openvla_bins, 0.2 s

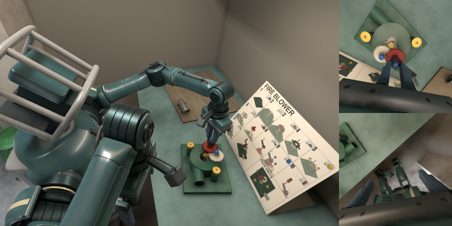R -65 175 450, -1 74 67, -26 64 -72, 110. L 162 92 779, 0 74 67, -49 -59 65, 22. Base. Camera 733, 1 -75 -67

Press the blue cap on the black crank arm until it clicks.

128 128 128 128 128 128 255 128 130 130 128 128 128 51 128 128 128
